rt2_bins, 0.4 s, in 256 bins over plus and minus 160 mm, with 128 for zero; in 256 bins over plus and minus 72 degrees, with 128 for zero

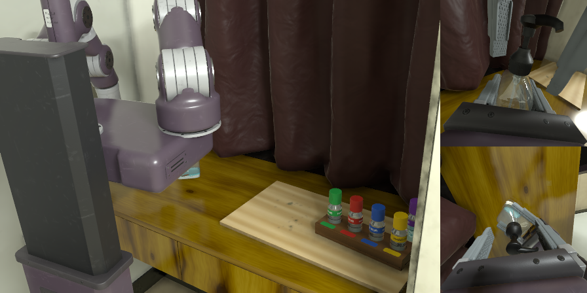R 458 95 196, -1 -1 -100, -98 19 1, 88. L 466 81 136, 51 -85 -15, -85 -52 0, 55. Base. Camera -734 -704 770, 79 44 -42, 46 -88 -6

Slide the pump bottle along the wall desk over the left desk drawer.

0 127 129 128 133 128 159 64 128 128 128 128 128 128 130 128 128 128
